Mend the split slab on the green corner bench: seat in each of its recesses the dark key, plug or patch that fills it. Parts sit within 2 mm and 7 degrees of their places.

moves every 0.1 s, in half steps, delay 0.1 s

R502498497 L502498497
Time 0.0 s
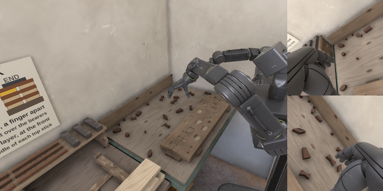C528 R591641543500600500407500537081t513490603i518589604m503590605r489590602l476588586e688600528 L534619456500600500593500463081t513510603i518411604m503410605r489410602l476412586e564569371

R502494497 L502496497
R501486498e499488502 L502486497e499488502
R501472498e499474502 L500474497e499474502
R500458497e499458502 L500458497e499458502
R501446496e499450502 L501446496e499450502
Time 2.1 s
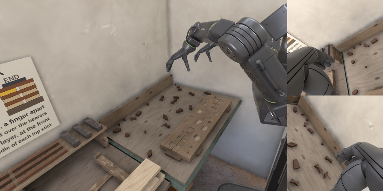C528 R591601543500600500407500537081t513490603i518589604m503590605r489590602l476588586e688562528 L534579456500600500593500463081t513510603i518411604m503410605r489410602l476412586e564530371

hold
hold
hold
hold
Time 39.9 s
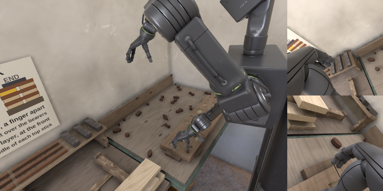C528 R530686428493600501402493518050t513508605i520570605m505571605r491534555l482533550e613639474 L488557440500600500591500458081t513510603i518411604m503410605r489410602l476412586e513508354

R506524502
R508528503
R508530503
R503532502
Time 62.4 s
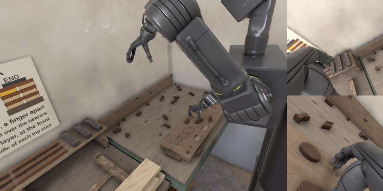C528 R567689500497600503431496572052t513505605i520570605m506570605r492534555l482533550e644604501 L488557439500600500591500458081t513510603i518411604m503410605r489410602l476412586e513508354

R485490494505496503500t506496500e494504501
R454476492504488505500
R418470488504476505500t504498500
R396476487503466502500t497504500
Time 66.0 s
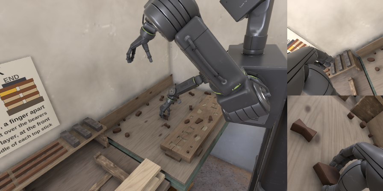C528 R518700525500600500410500457032t513515605i520560605m506560605r492534555l482533550e590613505 L488557440500600500591500458081t513510603i518411604m503410605r489410602l476412586e514507353

Rt500505500i500495500m500495500
Rt500503500i500499500m500499500
Rt500508498i499497499m500498499r500500499l500500499
R503482495500502500500t501514497i499495498m499496498r500500497l500500498
R507452487500504500500t501515496i499493498m499494497l501500498
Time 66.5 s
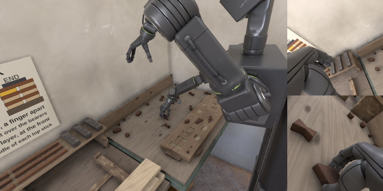C528 R518700525500600501410500457028t513517605i520558606m506558605r492534555l482533550e590613505 L488558440500600500591500458081t513510603i518411604m503410605r489410602l476412586e513507353

R519428467502508501500t501515497i499492498m499492498l501500498
R540424437500514500500t501514497r500500498l501500498e585424556
R557440410500520500500r500500498l500500498
R564460396498526499500r500500498l500500498
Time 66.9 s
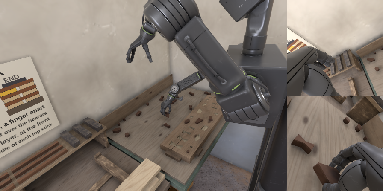C528 R520691521500600502408501461026t513518605i520557605m505557605r492534552l483533547e600606512 L488558440500600500591500458081t513510603i518411604m503410605r489410602l476412586e514507353

R566476390497528500500
R562486389496530502500r500500498l500500498e570492498
R561490391496532502500e576522483
R562494392497536500500
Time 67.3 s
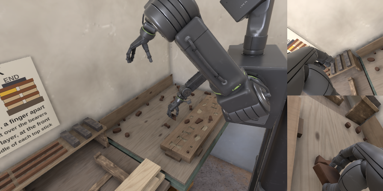C528 R532686501501600501402501478026t513518605i520557605m505557605r492533550l482533545e611597516 L488558440500600500591500458081t513510603i518411604m503410605r489410602l476412586e513508353

R564496393500542500500r499501498l500501499
R563498395500546500500
R560498398500548503500
R556498405500548503500
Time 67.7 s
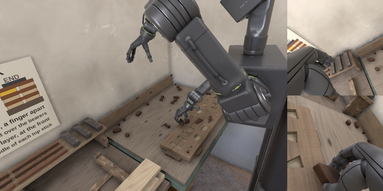C528 R543685483501600500400501502026t513518605i520557605m505557605r491534548l482534544e624603511 L489557440500600500591500458081t513510603i518411604m503410605r489410602l476412586e514508353

R555500409502546501500
R552500414500546500500r500501499l500501499
R550502416500546500500
R549502422500546500500
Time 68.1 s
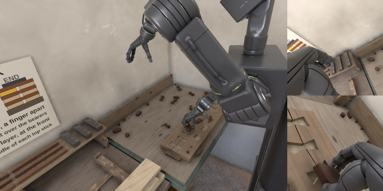C528 R552685468500600500404500529026t513518605i520557605m505557605r491535547l482534543e632613502 L488558440500600500591500458081t513510603i518411604m503410605r489410602l476412586e513508354

R545504427500544500500
R537508438500538500500
R528512451500530500500
R518510468501518498500
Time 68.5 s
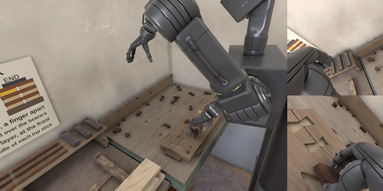C528 R558686458500600500413500550026t513518605i520557605m505557605r491535547l482535543e638622490 L488557440500600500591500458081t513510603i518411604m503410605r489410602l476412586e513508354

hold
hold
R502500497500500500500
hold
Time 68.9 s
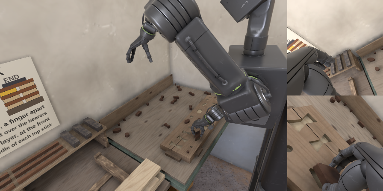C528 R560687454501600500418501557026t513518605i520557605m505557605r491535547l482535543e639625485 L488558440500600500591500458081t513510603i518411604m503410605r489410602l476412586e513508354

hold
R502506497502500501500
R501514496505498503500
R501516496
R501514498
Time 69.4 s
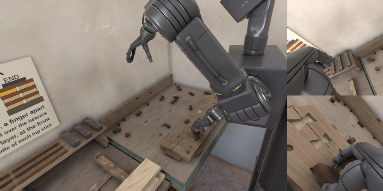C528 R561688454500600501418500557026t513518605i520557605m505557605r491535547l482535543e639626484 L488558440500600500591500458081t513510603i518411604m503410605r489410602l476412586e513508354

R503512500
R503510500t500514497m501492497r500501500
R501506498
R501504498
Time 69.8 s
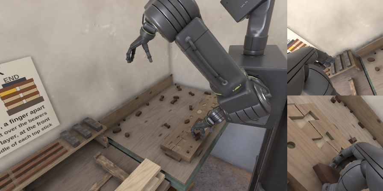C528 R561691454499600502417498556026t513518605i520557605m505557605r491535547l482535543e639626483 L488558440500600500591500458081t513510603i518411604m503410605r489410602l476412586e513508354

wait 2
Rt500507499i499496500m500496499
R501500498t500501500i500500501m500500501
Rt500499500i500501500m500501500e494498505
R501498498t500499500i500502500m500502500
R501492498t500498500i500502499m500502499
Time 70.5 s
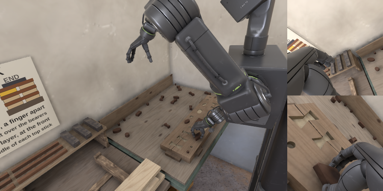C528 R560691454499600502417498556029t512517605i520558606m506558606r492536547l482535543e639626483 L488558440500600500591500458081t513510603i518411604m503410605r489410602l476412586e513508354

R501484498t500497500i500503500m500503500
R501474498t500492500i500509500m500509500r500499503l500500502
R496466502t500492500i500511500m500511500l500499503e508496499
R476472520503500507500t500494500r500498506l501498505e505500493
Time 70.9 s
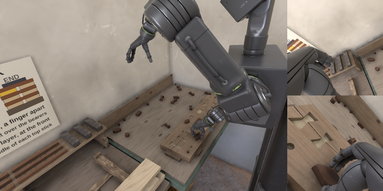C528 R560689454499600502417498556036t512513605i520562606m506562605r492536547l482535543e639625484 L488558440500600500591500458081t513510603i518411604m503410605r489410602l476412586e513508354

R456486535505500511500t500498500
R460496533r500500503l500500503
Rr500500502l500500502
R494498505500500503500r500500502
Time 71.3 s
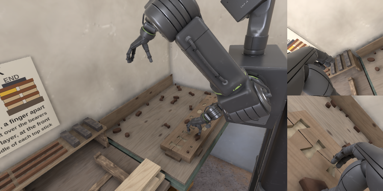C528 R555686458495600504417494556050t512508605i520571605m506571605r492534553l482533548e639626484 L488557440500600500591500458081t513510603i518411604m503410605r489410602l476412586e513508354

hold
Rl500500501
Rr500500501
R501502498
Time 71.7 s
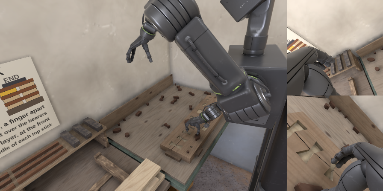C528 R554686459494600504417493556050t512508605i520571605m506571605r492534555l482533549e638626484 L488558440500600500591500458081t513510603i518411604m503410605r489410602l476412586e513508354

R500508497
R500514497
R501520498
R503526500
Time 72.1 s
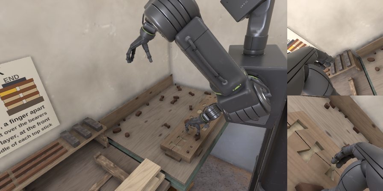C528 R554686459494600504418493556050t512508605i520571605m506571605r492534555l482533550e638626484 L488558440500600500591500458081t513510603i518411604m503410605r489410602l476412586e513508354

R503534500
R503534502t502502500
R503530502
Rt503502500
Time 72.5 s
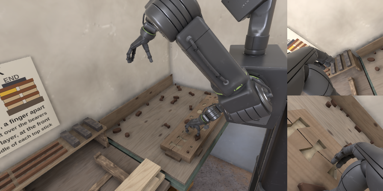C528 R554689459495600503417494556051t511507604i520571605m506571605r492534555l482533550e638626484 L489557439500600500591500458081t513510603i518411604m503410605r489410602l476412586e513508354

Rt503502501
hold
hold
R498524503t503501502
R492526504507502505500
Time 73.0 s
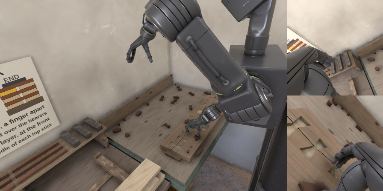C528 R554689459496600502417496556050t512508603i520571605m506571605r492534555l482533550e638626484 L489557439500600500591500458081t513510603i518411604m503410605r489410602l476412586e513508354

R489526505t504502502
R492526504
R500526503
R507526500t506506501
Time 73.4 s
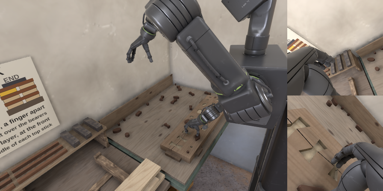C528 R553689459496600502417495556054t510504604i520571605m506571605r492534555l482533550e637627483 L489557439500600500591500458081t513510603i518411604m503410605r489410602l476412586e513508354

R510526500t507507501
Rt507507501
Rt507506501
Rt507506501
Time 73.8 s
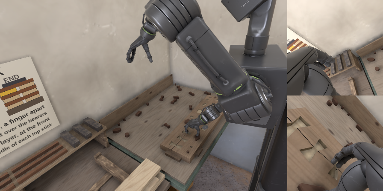C528 R553689459496600502417496556051t511507604i520571605m506571605r492534555l482533550e637627483 L489557439500600500591500458081t513510603i518411604m503410605r489410602l476412586e513508354

hold
hold
R504502518504506505500t507498501i500506500m499506500
R508482537504514505500t507495501i500507500m499507500
R513474571504526505500t505494501
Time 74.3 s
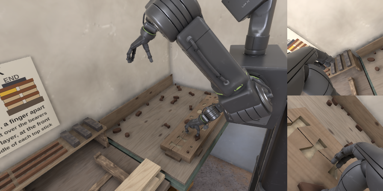C528 R554689459497600502418496556051t514508605i520572605m506572605r492534555l482533550e637627484 L489557439500600500591500458081t513510603i518411604m503410605r489410602l476412586e513508354

R520474596503536502500t499495500m500503500e516464533
R527484610502544501500t495497499e512460538
R528490616500546500500
R526494619500546500500t496499499
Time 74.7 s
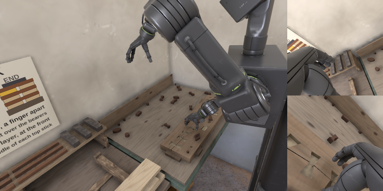C528 R557686474496600504429495570063t517502605i520577605m505578605r492534555l482533550e640621489 L488557440500600500591500458081t513510603i518411604m503410605r489410602l476412586e513508354

R524496621500546497500
R526500622500546497500
R526500622500546497500
R527498620498546499500e496474527
